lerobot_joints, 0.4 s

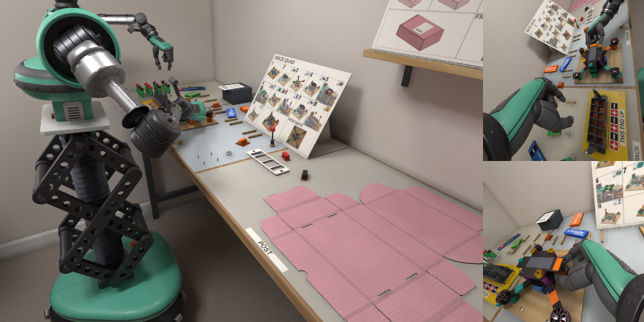R joints 35 49 -70 123 8 -27 110, 392 45 55, -2 84 -54, 100 3 1, 10, tips 15 30 124, 15 64 125, 7 45 62, -10 42 56, -22 41 51. L joints 71 102 -67 118 117 -58 -41, 384 354 185, 0 0 -100, -64 77 -1, 21, tips 15 -22 125, 16 -72 125, 6 -44 75, -10 -40 66, -21 -39 60. Torso joints 293. Base. Camera 2 -1163 494, 40 79 -47, 89 -46 -1
{"right_j1.pos": 35.0, "right_j2.pos": 49.3, "right_j3.pos": -69.6, "right_j4.pos": 122.6, "right_j5.pos": 7.8, "right_j6.pos": -27.4, "right_j7.pos": 110.1, "right_grip.pos": 10, "right_thumb_x.pos": 15.4, "right_thumb_y.pos": 29.5, "right_thumb_z.pos": 124.3, "right_index_x.pos": 15.4, "right_index_y.pos": 63.7, "right_index_z.pos": 125.4, "right_middle_x.pos": 6.8, "right_middle_y.pos": 44.6, "right_middle_z.pos": 62.4, "right_ring_x.pos": -10.2, "right_ring_y.pos": 41.7, "right_ring_z.pos": 56.2, "right_little_x.pos": -21.8, "right_little_y.pos": 41.3, "right_little_z.pos": 51.0, "left_j1.pos": 71.2, "left_j2.pos": 101.8, "left_j3.pos": -66.9, "left_j4.pos": 118.0, "left_j5.pos": 117.3, "left_j6.pos": -57.9, "left_j7.pos": -40.6, "left_grip.pos": 22, "left_thumb_x.pos": 15.4, "left_thumb_y.pos": -21.6, "left_thumb_z.pos": 124.7, "left_index_x.pos": 15.6, "left_index_y.pos": -71.9, "left_index_z.pos": 125.3, "left_middle_x.pos": 6.2, "left_middle_y.pos": -43.8, "left_middle_z.pos": 74.7, "left_ring_x.pos": -10.0, "left_ring_y.pos": -40.1, "left_ring_z.pos": 66.0, "left_little_x.pos": -21.2, "left_little_y.pos": -38.9, "left_little_z.pos": 59.6, "t1.pos": 293.4, "forward.pos": 0.0, "left.pos": 0.0, "turn_left.pos": 0.0}

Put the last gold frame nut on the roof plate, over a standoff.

{"right_j1.pos": 35.0, "right_j2.pos": 49.3, "right_j3.pos": -69.6, "right_j4.pos": 122.5, "right_j5.pos": 7.7, "right_j6.pos": -27.3, "right_j7.pos": 110.1, "right_grip.pos": 18, "right_thumb_x.pos": 15.3, "right_thumb_y.pos": 23.8, "right_thumb_z.pos": 124.3, "right_index_x.pos": 15.4, "right_index_y.pos": 69.8, "right_index_z.pos": 125.4, "right_middle_x.pos": 6.3, "right_middle_y.pos": 43.8, "right_middle_z.pos": 69.7, "right_ring_x.pos": -10.1, "right_ring_y.pos": 40.5, "right_ring_z.pos": 62.2, "right_little_x.pos": -20.9, "right_little_y.pos": 40.0, "right_little_z.pos": 56.2, "left_j1.pos": 71.2, "left_j2.pos": 101.8, "left_j3.pos": -66.9, "left_j4.pos": 118.0, "left_j5.pos": 117.3, "left_j6.pos": -57.9, "left_j7.pos": -40.6, "left_grip.pos": 22, "left_thumb_x.pos": 15.5, "left_thumb_y.pos": -21.6, "left_thumb_z.pos": 124.8, "left_index_x.pos": 15.5, "left_index_y.pos": -70.9, "left_index_z.pos": 125.4, "left_middle_x.pos": 5.4, "left_middle_y.pos": -43.8, "left_middle_z.pos": 75.2, "left_ring_x.pos": -10.1, "left_ring_y.pos": -40.1, "left_ring_z.pos": 66.5, "left_little_x.pos": -20.8, "left_little_y.pos": -38.9, "left_little_z.pos": 59.7, "t1.pos": 293.4, "forward.pos": 0.1, "left.pos": 0.0, "turn_left.pos": 0.0}
